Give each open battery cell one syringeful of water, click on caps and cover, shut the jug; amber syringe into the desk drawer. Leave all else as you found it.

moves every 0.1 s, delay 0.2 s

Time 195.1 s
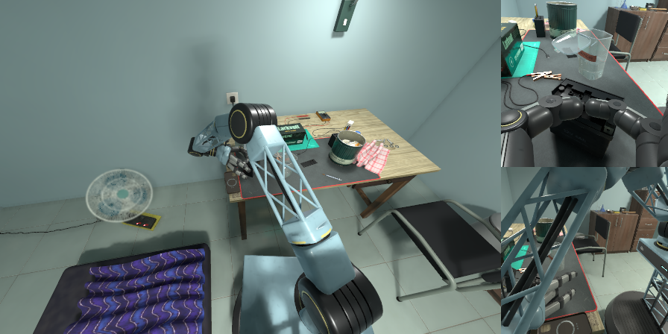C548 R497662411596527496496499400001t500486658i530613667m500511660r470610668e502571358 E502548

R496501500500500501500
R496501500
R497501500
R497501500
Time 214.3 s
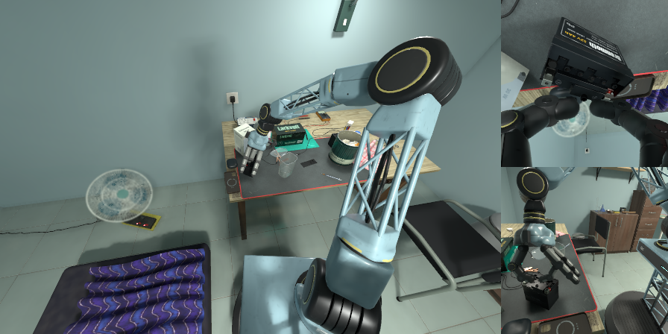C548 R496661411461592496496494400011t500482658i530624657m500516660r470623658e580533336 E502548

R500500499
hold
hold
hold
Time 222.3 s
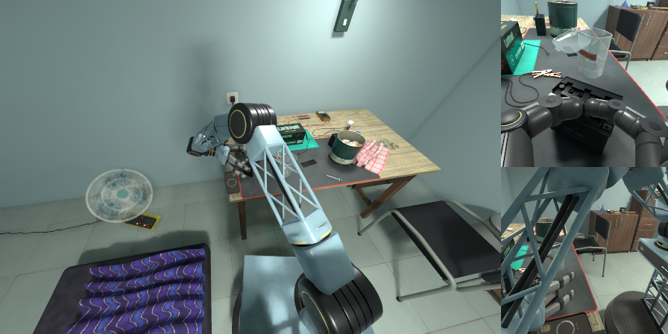C548 R496662411596528496497498400001t500486658i530608669m500510661r470607669e501571358 E502548

R497501500
R497501500
R497501500t500502499i500501500r500502500e503505504
Ri500502499r500502499
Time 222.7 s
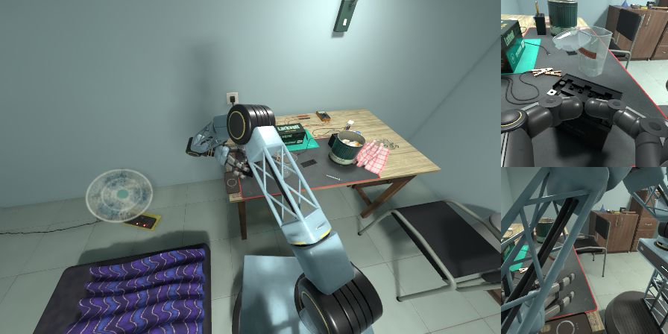C548 R494663411596528496497498400001t500486658i530608669m500510661r470607669e500572358 E502548

Rr500502499
hold
R501501500
hold
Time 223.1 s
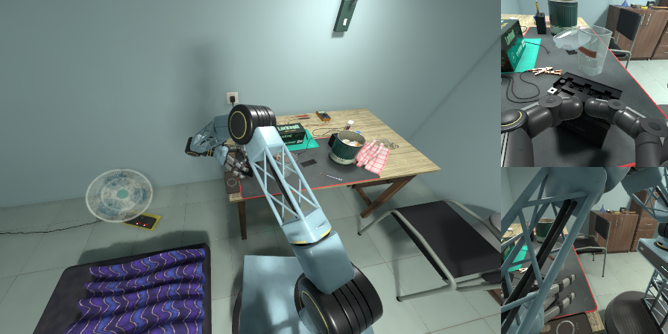C548 R494662411596528496497498400001t500486658i530609668m500510661r470610668e501573359 E502548

Rt500501499m500498499
Rt500501500m500499500
Rt500499500m500501500
hold
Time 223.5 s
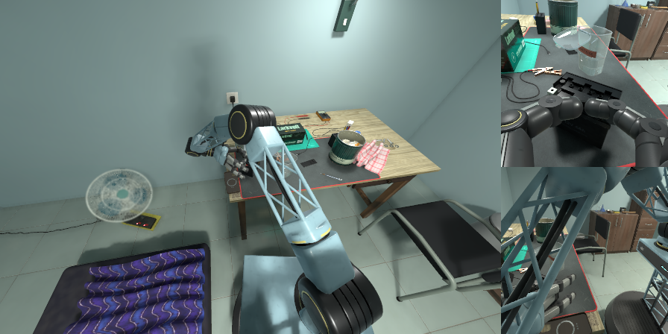C548 R494663411596528496497498400001t500486658i530610668m500510661r470610668e501573359 E502548

Rt500498500m500502500
Rt500498500m500503500
Rt500496500m500506501
Rt500497500m500506501
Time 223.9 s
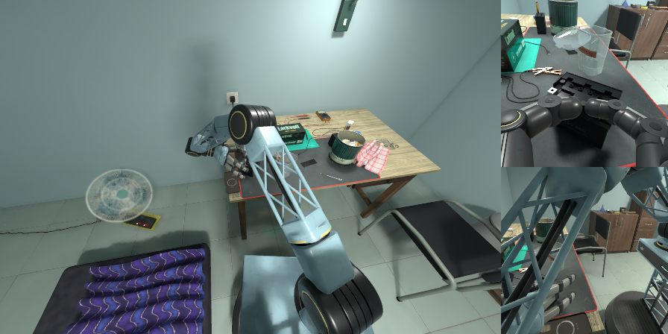C548 R494663411596528496497498400004t500484658i530610668m500511660r470610668e501573359 E502548

Rm500506501
Rm500505501
R500497500501500501500
R500490500501500505500e500483491
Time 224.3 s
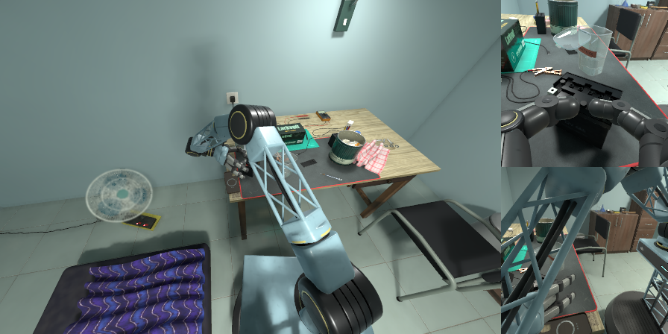C548 R494663411596528496497498400011t500481658i530610668m500516660r470610668e501573359 E502548

R501485500500501512500e503467482
R502485500500501521500i500507495m500499500r500506496e513454477
R502489500501501529500i500511492r500510492e532449480
R503492500501501534500i500511492m500498499r500511492
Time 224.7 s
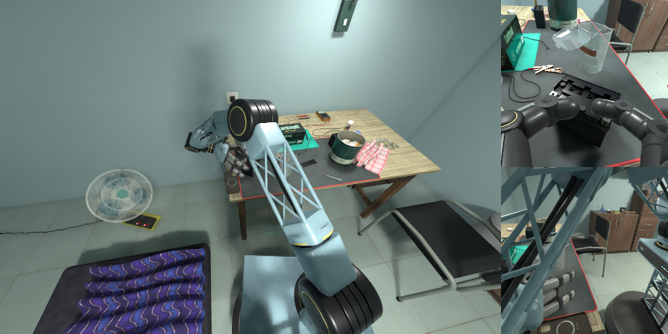C548 R494659411591542496496498400014t500481658i530611667m500518661r470611667e503562353 E502548

R503493500501501536500i500508494r500509493
R504495500500501537500t500501500i500505496e559453479
R504496499500501537500m500499500r500502498e550453471
R504497500500501537500i500501499r500502498e541456465
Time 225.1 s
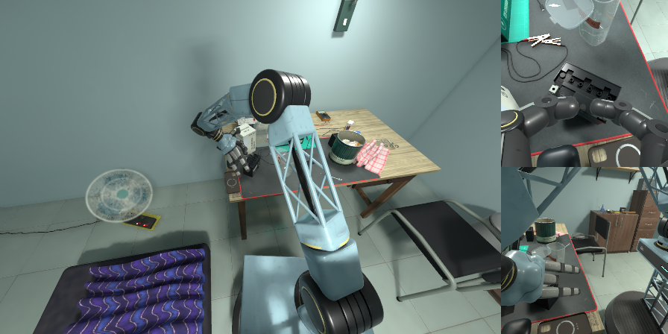C548 R494657411562578496496498400012t500481658i530624658m500517660r470623659e523542346 E502548

R503498500501501536500e538463467
R504500501501501532500r500503497
R504501501501501526500i500502498
R503503501500501520500
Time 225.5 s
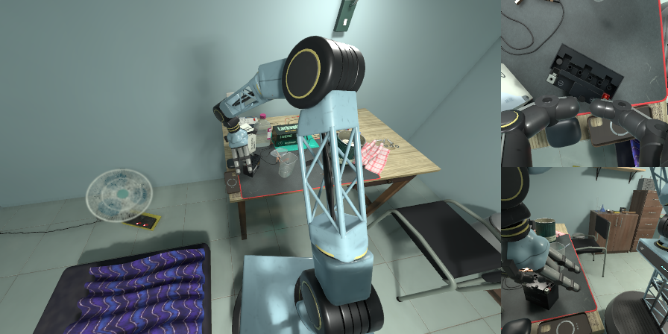C548 R494657411520598497496497400011t500482658i530623659m500516660r470622659e538528334 E502548

R501503500500500513500r500504496e529498500
R501502500500500507500
hold
hold
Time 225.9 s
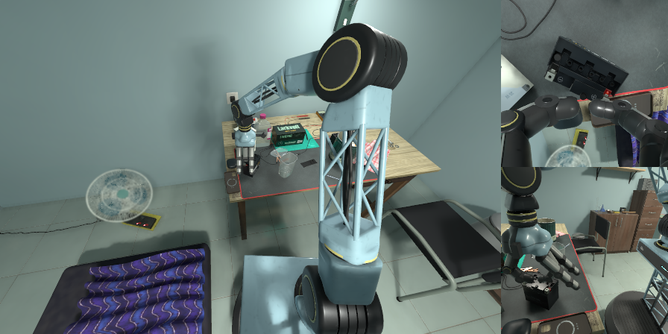C548 R494658411501600498496498400011t500482658i530623659m500516660r470622659e549526332 E502548

hold
hold
R501499500499500505500
R502498500499500510500
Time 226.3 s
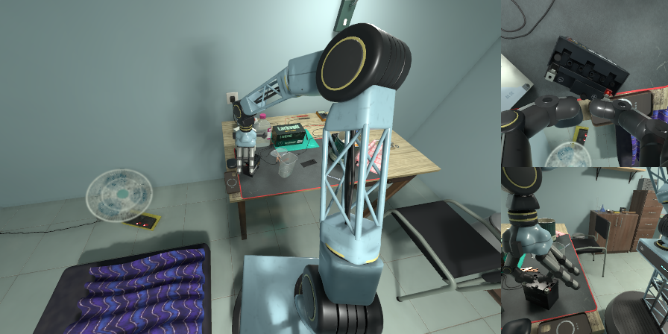C548 R495658411500600497496497400011t500482658i530623659m500516660r470622659e550526333 E502548

R505499500499500516500
R505500500500500519500
R505502501500501519500
R504503500499501518500
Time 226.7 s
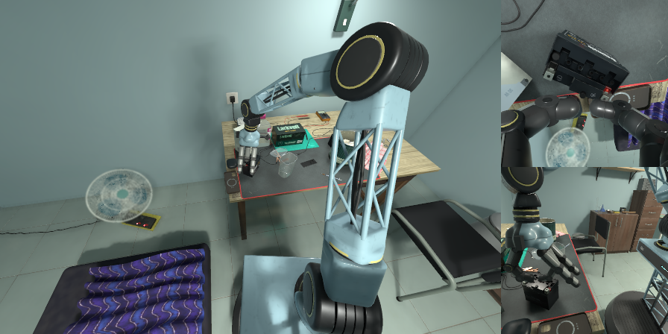C548 R495658411482598497496496400011t500482658i530623659m500516660r470622659e561526332 E502548

R502504500499500515500
R503503500499500511500
R501502500500500506500e519508504
hold
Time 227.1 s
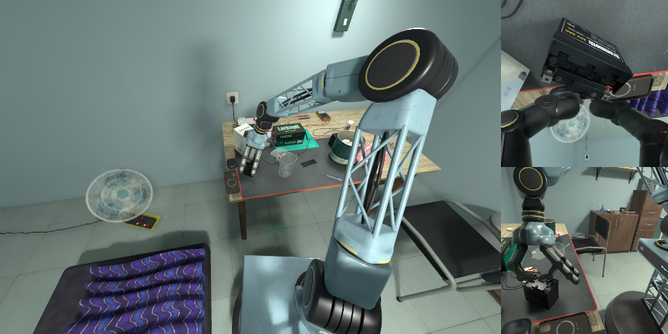C548 R496659411463593496497494400011t500482658i530623659m500516660r470622659e575530334 E502548

hold
hold
hold
R499506500e506506506
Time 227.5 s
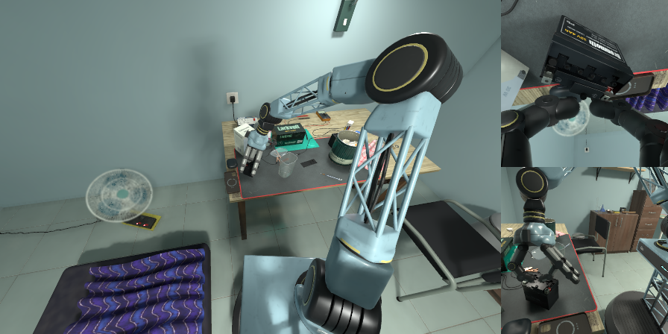C548 R496659411461592496497494400011t500482658i530623659m500516660r470622659e577531334 E502548

R497512500e510511510
R498511500e508510508
Re504504503
hold
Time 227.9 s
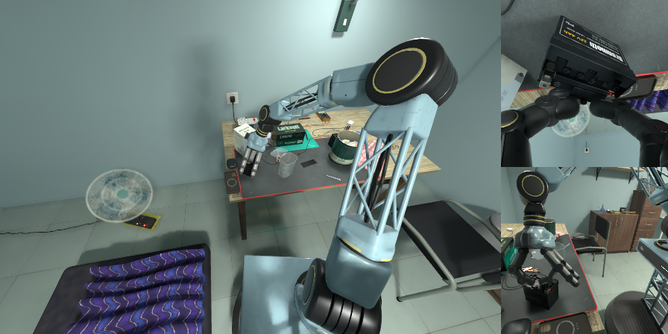C548 R495662411461592496497494400011t500482658i530623659m500516660r470622659e580534336 E502548

hold
hold
R500501500
R500502500
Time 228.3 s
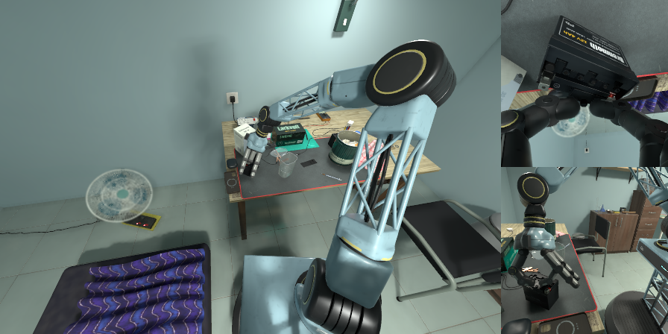C548 R495662411461592496497494400011t500482658i530623659m500516660r470622659e580534337 E502548

R500500500
Rt500499500
hold
hold
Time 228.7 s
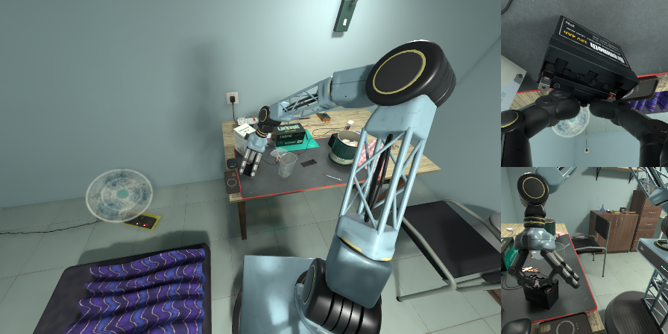C548 R495662411461592496497495400011t500482658i530623659m500516660r470622659e580534337 E502548

hold
hold
R501500500
R502500500
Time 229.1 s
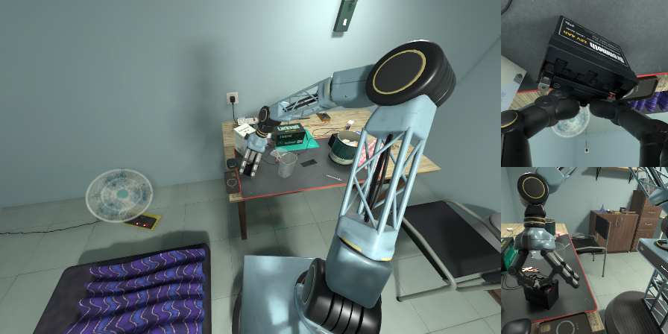C548 R495662411461592496497494400011t500482658i530623659m500516660r470622659e580534337 E502548

R503499500
hold
hold
hold
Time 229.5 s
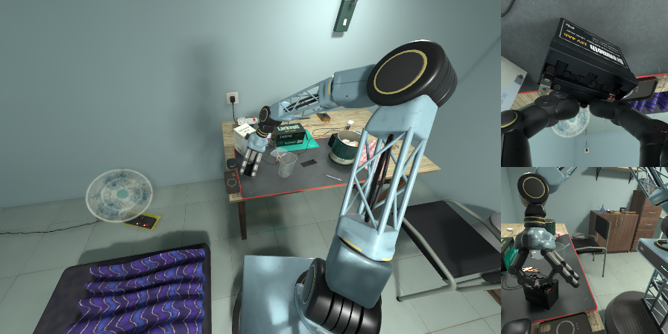C548 R496662411461592496497494400011t500482658i530623659m500516660r470622659e581534337 E502548

hold
hold
hold
Ri500502498r500503498
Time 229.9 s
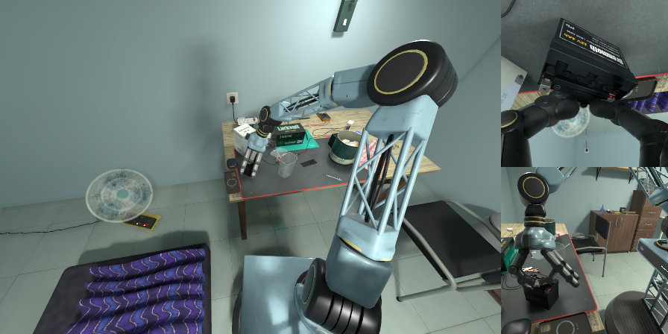C548 R496662411461592496497494400011t500482658i530623659m500516660r470622659e581534337 E502548

Rt500504500m500496500
Rt500505500m500495500
Ri500502498m500495500
Rt500504500m500495500
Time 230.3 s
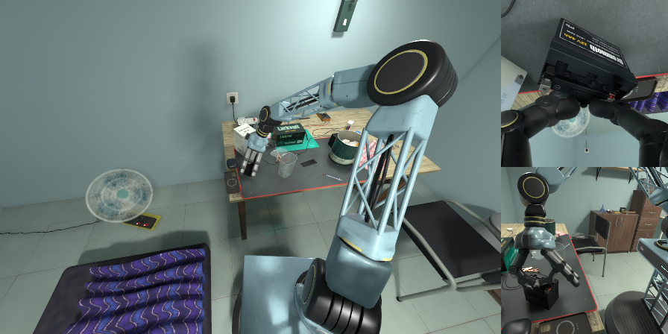C548 R496662411461592496497494400006t500484658i530622659m500513660r470624657e581534337 E502548

Rt500504500m500495500
Rt500499500m500498499
Rt500500499i500500499m500496497r500496504
Ri500498502r500493506
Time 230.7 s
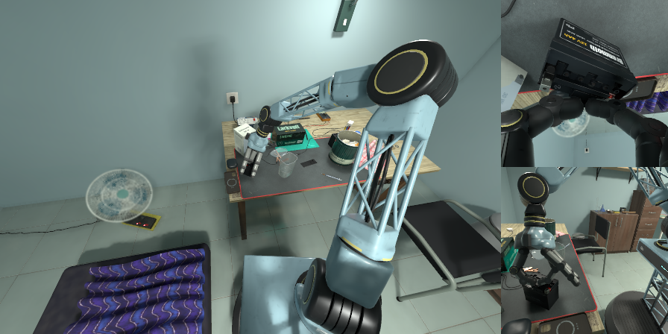C548 R496662411461592496497494400001t500486658i530622660m500511661r470625657e581534336 E502548

Rt500503499i500497503m500496498r500493506
R500499500i500498501r500494505
R500497500i500498501r500494505
R500496500t500503498i500497502
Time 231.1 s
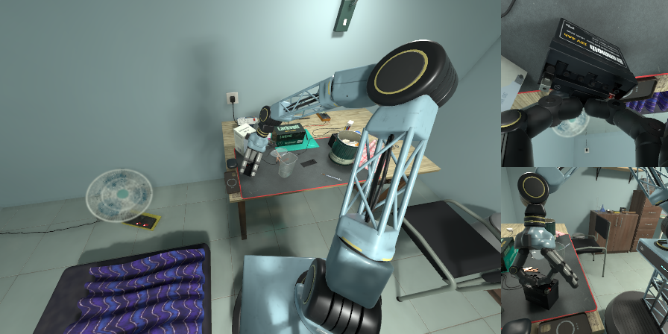C548 R496662411461592496497494400001t500486658i530617664m500510660r470618663e581534336 E502548

R500497500i500494504r500499501
hold
R500499500i500495503
hold
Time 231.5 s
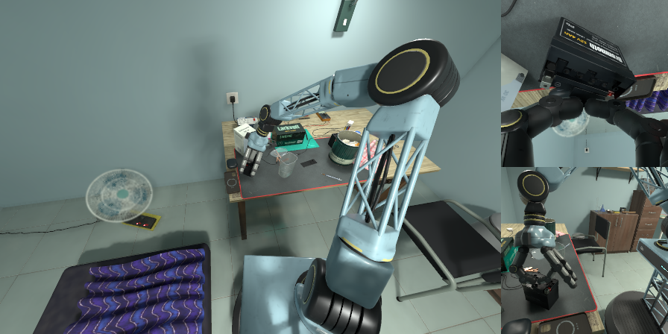C548 R496661411461592496497494400001t500486658i530611667m500510661r470614666e581533336 E502548

hold
R500497500500500494500
R499493500500500488500
R497491499500499481500i500499501e461488497
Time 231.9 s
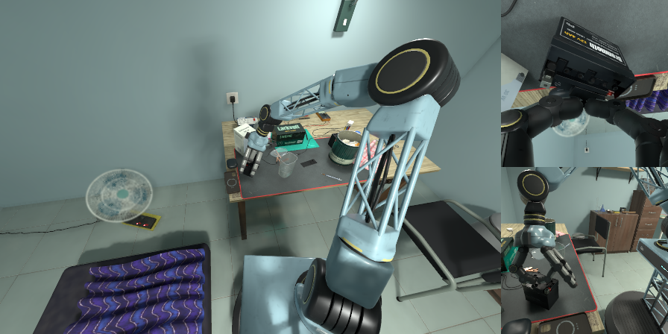C548 R496661411463593496496494400001t500486658i530609669m500510661r470615666e579532335 E502548

R498493500500499475500e460495503
R499495500499499470500e460504512
R497496500499499467500m500497499e458512519
R498497501500499468500t500501500e455514520
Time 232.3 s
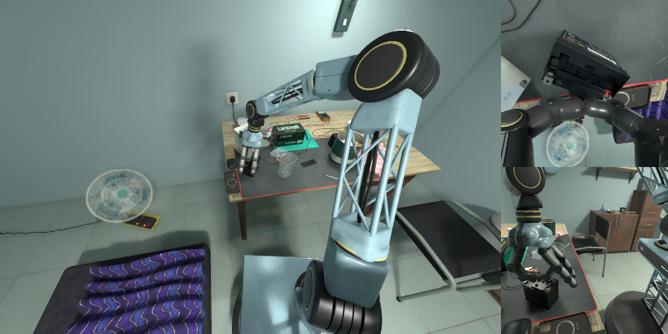C548 R496658411493600495496495400000t500487657i530608669m500508659r470615666e564530337 E502548

R498499501501499470500
R498498500501499472500
R498500500500499471500
R499501500500499470500
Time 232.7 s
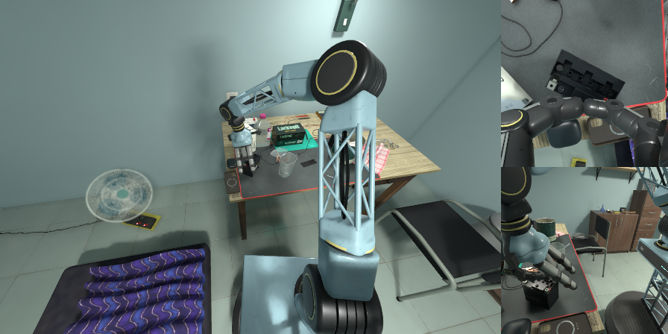C548 R497657411532594495496496400000t500487657i530608669m500508660r470615666e547536344 E502548

R499503500500499467500t500502499
R499503499500499465500
R498505499500499465500
R498505499500499466500
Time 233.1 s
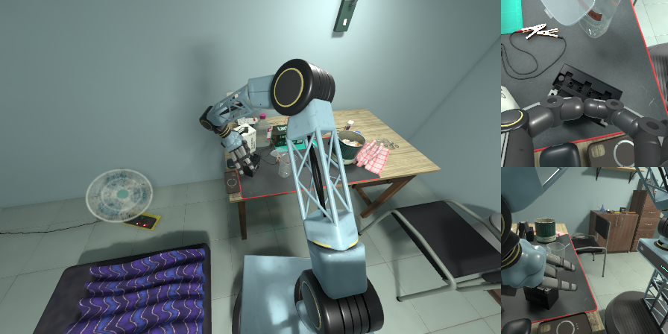C548 R497658411569573495495497400000t500488657i530608669m500508660r470615665e525547350 E502548

R500506500500499469500
R500506500500499473500
R501506499500499480500
R500506499500499486500
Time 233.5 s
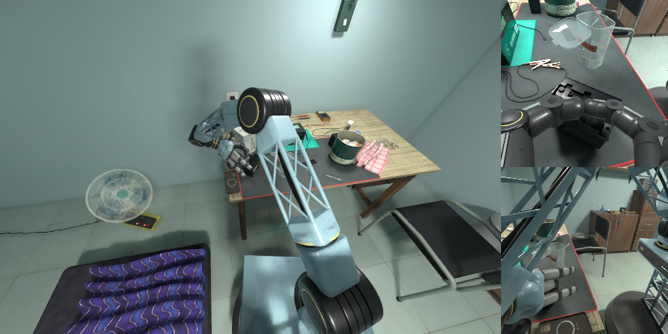C548 R498659411592539495495498400000t500488657i530608669m500508660r470615665e506563355 E502548

hold
R500502500500499497500
hold
hold
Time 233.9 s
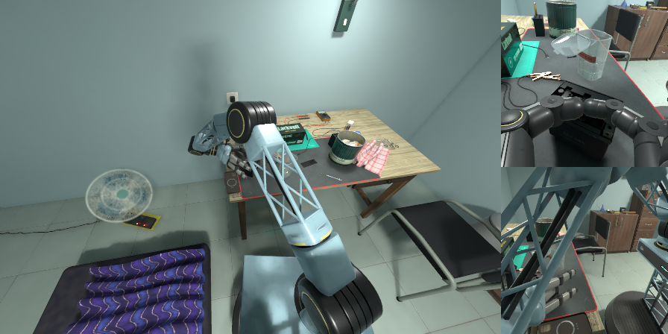C548 R498661411596528496496498400000t500488657i530608669m500508660r470615665e501568356 E502548

hold
R500495500t500501500i500501499r500501499
R500490500t500498500i500507495m500502500r500504496
R500489500500502504500t500495500i500514490m500507500r500505496
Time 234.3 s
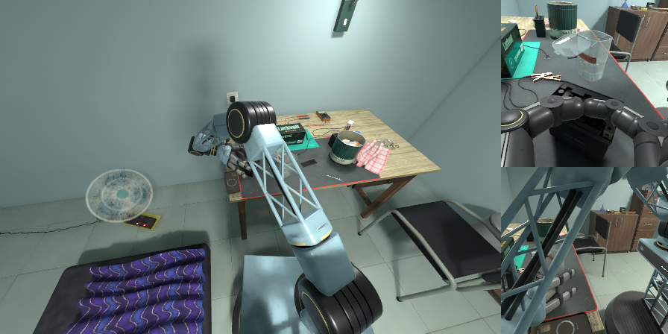C548 R498660411596527496497498400000t500488657i530608669m500508660r470615665e501568356 E502548

R500491500501503509500t500494500i500514490m500509500r500507494e509485495
R501494501501505515500i500510492r500506495e512478492
R500494500501507519500r500505496e519474492
R500495501502509525500r500505496
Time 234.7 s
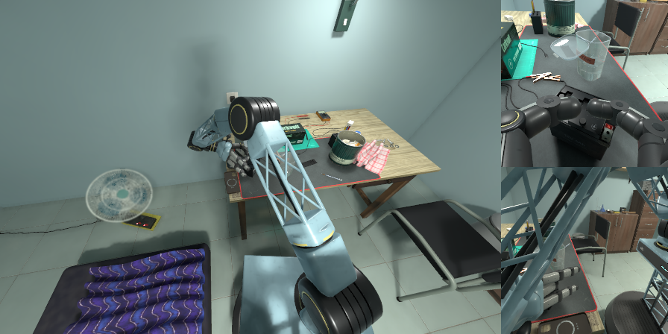C548 R498657411592538493493499400010t500482657i530623658m500516660r470617664e504562353 E502548

R500496501504510529500r500505496
R500495500505511531500r500505496
R500496500506511532500
R500497500507511533500
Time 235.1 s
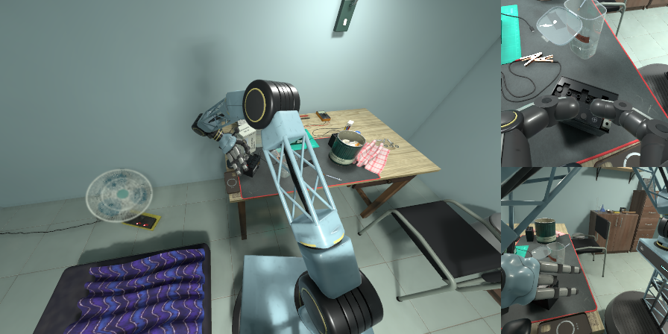C548 R497656411571568485480499402012t500481657i530625657m500517660r470622659e518550350 E502548

R501498500508511532500
R501499499509511531500
R501500499509510530500
R501500498509509527500
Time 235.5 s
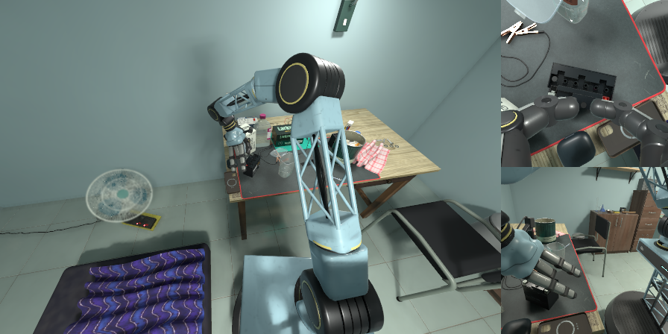C548 R496656411534593486466498406012t500481657i530625657m500517660r470625657e538536343 E502548

R501501499508507522500
R500503499506505516500
R500504499504503511500
R500503499502502507500
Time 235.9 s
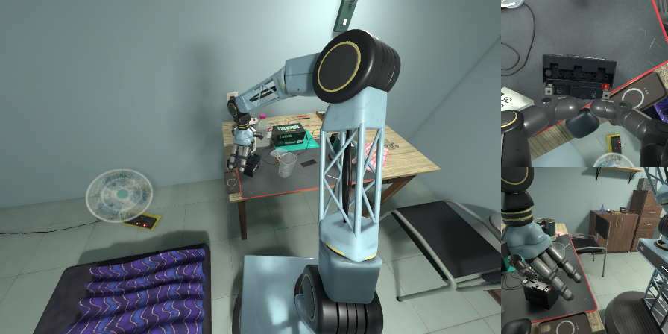C548 R495657411504600495457498410012t500481657i530625657m500517660r470625657e552528335 E502548

hold
hold
hold
hold
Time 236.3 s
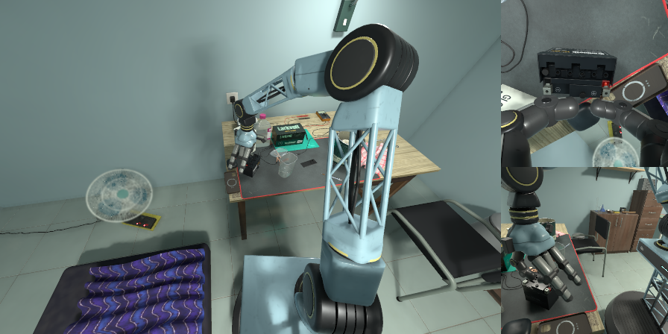C548 R495657411498600497456497410012t500481657i530625657m500517660r470625657e555527333 E502548

R501505500503500505500
R501509500505500511500
R503511501506500514500
R502510501506500513500
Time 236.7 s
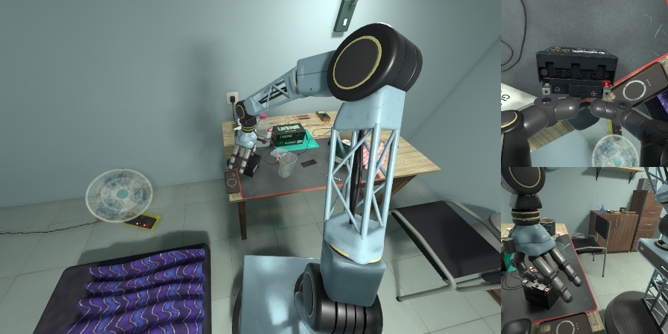C548 R495659411492600500456497410012t500481657i530625657m500517660r470625657e558526332 E502548

R501507500504500508500
hold
R499500500501500501500
hold
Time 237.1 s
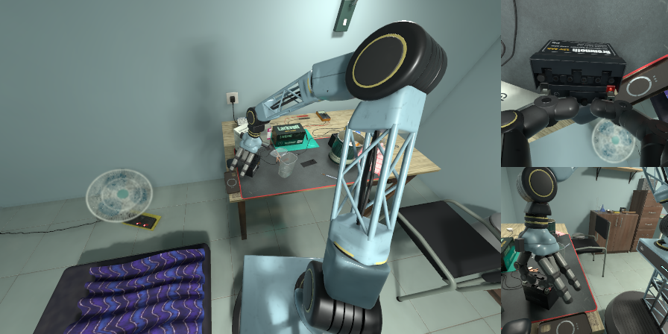C548 R495662411480598506456497410012t500481657i530625657m500517660r470625657e564526331 E502548

hold
Rt500503500m500497500
Rt500505500m500495500
hold
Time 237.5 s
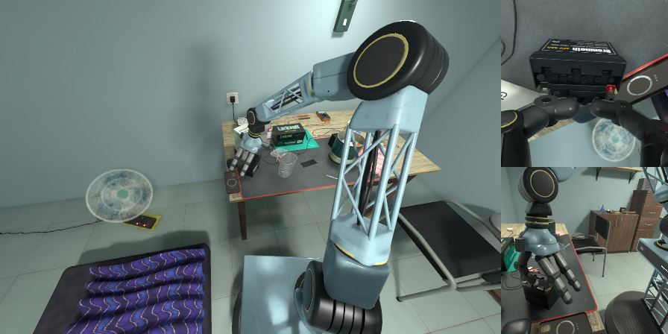C548 R495662411480598506456497410011t500482657i530625657m500516660r470625657e564526331 E502548

Rt500504500m500495500
Rt500503500m500495500
Rt500503500m500495500
Rt500499500i500499500m500498499
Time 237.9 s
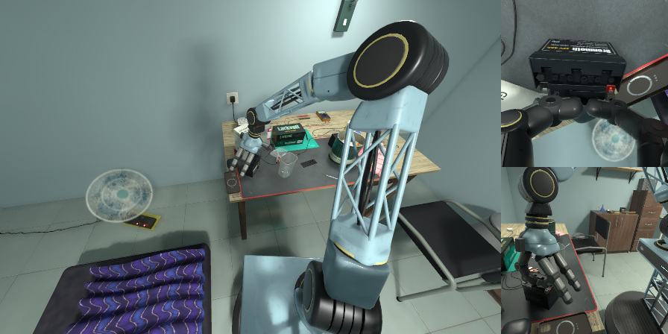C548 R495662411480598506456497410002t500486658i530625657m500511660r470625657e564526331 E502548

Rt500501499i500497503m500497497r500496504
R500500500i500495505r500493506
R500498500t500503498i500496503m500496498r500493506
R500497500i500496503r500494505
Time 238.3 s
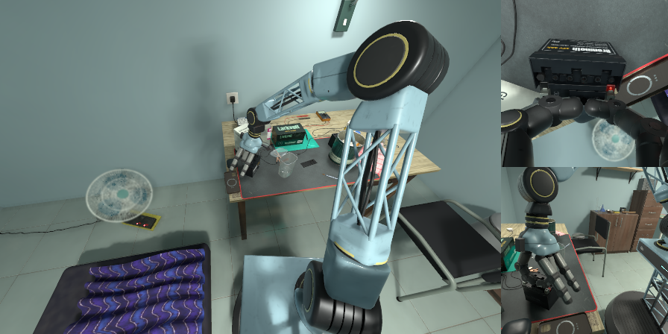C548 R495662411480598506456497410001t500486658i530621661m500511660r470621660e564526331 E502548

R500496500i500498502r500495504
R500496500t500503499r500497502
hold
Rr500499501
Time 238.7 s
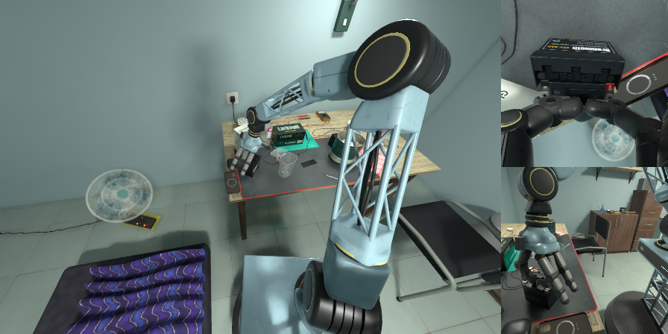C548 R495661411480598506456497410001t500486658i530615665m500511660r470614666e565525330 E502548

Ri500499500r500497502
hold
R500499500i500497502r500500499
R500492498498500498500i500494504r500499500
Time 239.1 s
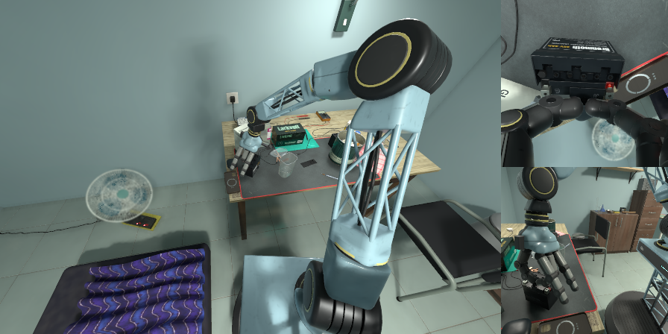C548 R495660411480598506456497410001t500486658i530614665m500511660r470611668e565525330 E502548

R500485494496500494500r500497502
R500484489493500490500
R500489485490500486500
R501497484489500485500
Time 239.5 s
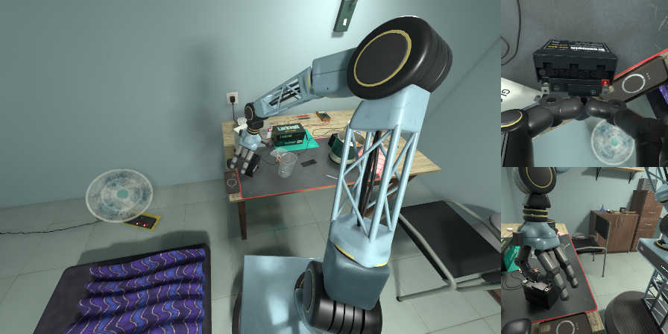C548 R495656409487599502456496410001t500486658i530609669m500511660r470609669e561524329 E502548

R501502485490500485500
R501508488492500489500
R500510492495500493500
R500508496497500496500
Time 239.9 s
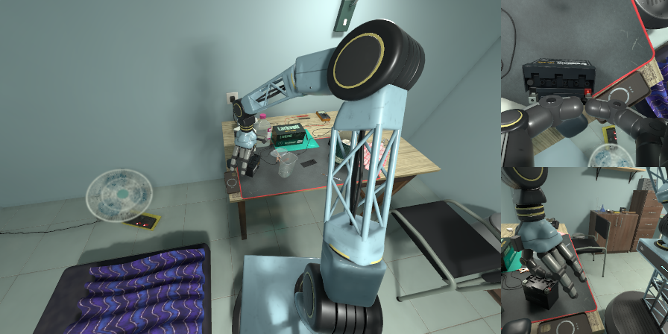C548 R496656402505599488455492411001t500486658i530609669m500511660r470608669e553526333 E502548

hold
hold
R501500500
hold
